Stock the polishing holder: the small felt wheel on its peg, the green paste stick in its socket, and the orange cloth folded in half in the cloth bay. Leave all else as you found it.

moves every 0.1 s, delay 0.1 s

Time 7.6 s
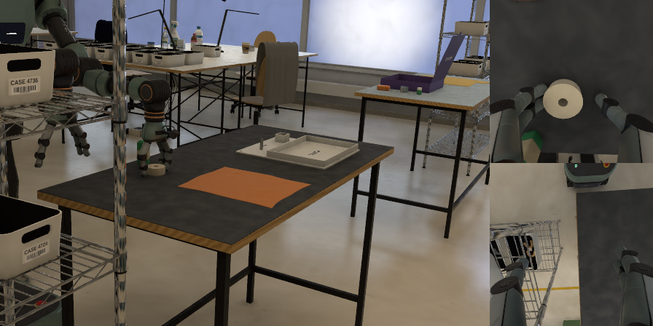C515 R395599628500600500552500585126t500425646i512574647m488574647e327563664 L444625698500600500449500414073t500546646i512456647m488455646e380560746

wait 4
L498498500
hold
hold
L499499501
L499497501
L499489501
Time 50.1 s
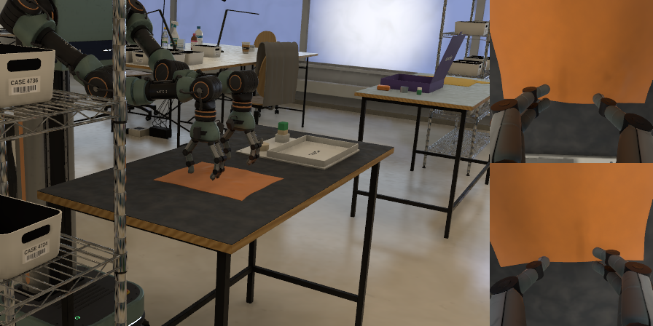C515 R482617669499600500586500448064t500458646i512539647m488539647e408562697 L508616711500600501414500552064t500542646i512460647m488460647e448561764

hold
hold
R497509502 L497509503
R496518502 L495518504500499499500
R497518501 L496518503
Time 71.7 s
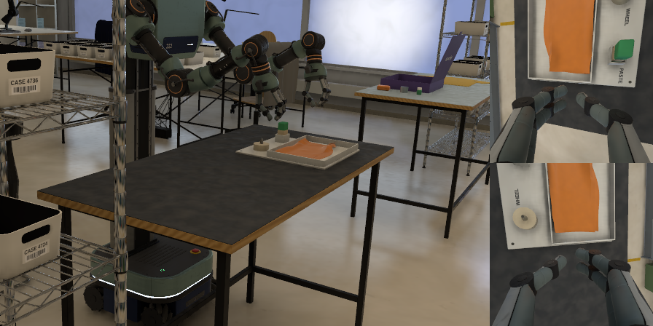C515 R534590751531595506583476450014t500484645i512515646m488515646e455571784 L580590827509595470417524550014t500516646i512485646m488485646e514571882

R483495491i500512500m500512500 L499495519
R485496493 L499496517i500493500m500493500
R488497494 L500497513
R493498497 L500498508
hold
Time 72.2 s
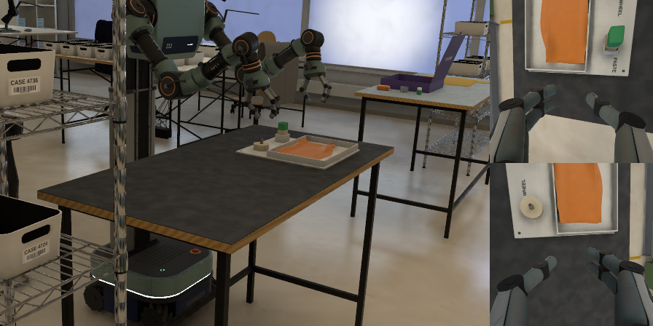C515 R527588747531595506583476450043t500469646i512530646m488530646e450573779 L580588835509595470417524550044t500531646i512470647m488470647e516573888

hold
hold
hold
hold
hold
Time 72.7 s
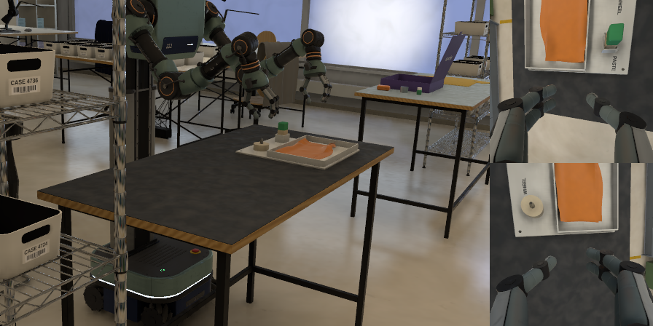C515 R526588746531595506583476450044t500469646i512530646m488530646e450573779 L580588836509595470417524550045t500531646i512470646m488469647e516573888

hold
hold
hold
hold
hold
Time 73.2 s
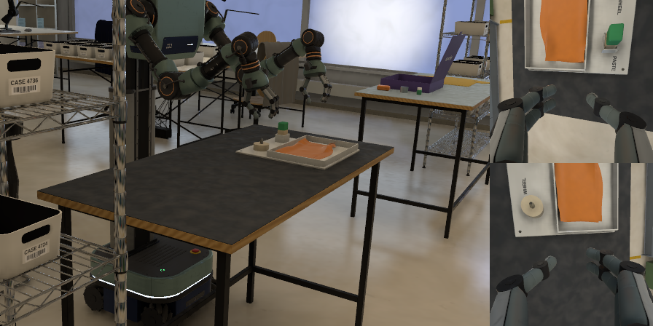C515 R527588746531595506583476450044t500469646i512530646m488530646e450573779 L580588836509595470417524550045t500531646i512470646m488469647e516573888

done
